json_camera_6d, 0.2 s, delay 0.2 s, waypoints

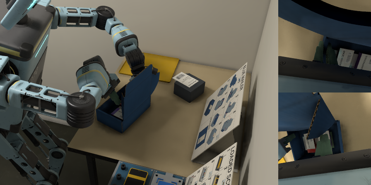R -96 41 1502, 43 73 54, -53 68 -50, 0. L 33 14 1666, 26 85 46, -58 52 -63, 9. Base. Camera 1131, 0 -77 -64
{"right": {"position": [-0.096, 0.041, 1.502], "rotation": [0.733, 0.069, -0.677, -0.530, 0.682, -0.504], "gripper": 0.000}, "left": {"position": [0.033, 0.014, 1.666], "rotation": [0.773, 0.105, -0.625, -0.578, 0.520, -0.629], "gripper": 0.009}, "base": [0.000, 0.000, 0.000]}

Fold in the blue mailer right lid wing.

{"right": {"position": [-0.116, 0.050, 1.492], "rotation": [0.755, 0.132, -0.643, -0.524, 0.712, -0.468], "gripper": 0.000}, "left": {"position": [0.033, 0.022, 1.672], "rotation": [0.784, 0.097, -0.613, -0.563, 0.526, -0.637], "gripper": 0.000}, "base": [0.000, 0.000, 0.000]}
